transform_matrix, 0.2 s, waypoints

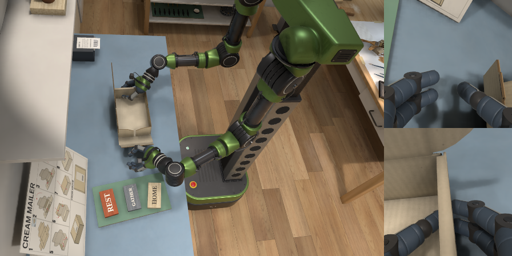R 573 -127 28, 75 2 -66, 4 -100 1, 4, tips 0 -11 143, 12 10 145, -12 10 145. L 553 251 73, 69 -30 -67, 4 -89 44, 20, tips 0 19 146, 12 -18 146, -12 -18 147. Base. Camera 587 846 1313, -21 -50 -84, -98 14 17
right matrix: 0.659 0.039 0.751 0.573 0.036 -0.999 0.020 -0.127 0.751 0.014 -0.660 0.028; gripper: 0.004; thumb: 0.000 -0.011 0.143; index: 0.012 0.010 0.145; middle: -0.012 0.010 0.145
left matrix: 0.727 0.044 0.685 0.553 0.334 -0.895 -0.296 0.251 0.600 0.444 -0.665 0.073; gripper: 0.020; thumb: 0.000 0.019 0.146; index: 0.012 -0.018 0.146; middle: -0.012 -0.018 0.147
base: 0.000 0.000 0.000

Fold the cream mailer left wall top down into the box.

right matrix: 0.624 0.035 0.781 0.574 0.034 -0.999 0.018 -0.127 0.781 0.016 -0.624 0.022; gripper: 0.000; thumb: 0.000 0.007 0.133; index: 0.012 -0.004 0.138; middle: -0.012 -0.004 0.138
left matrix: 0.726 0.049 0.686 0.554 0.342 -0.891 -0.299 0.252 0.596 0.451 -0.664 0.066; gripper: 0.019; thumb: 0.000 0.018 0.145; middle: -0.012 -0.019 0.147
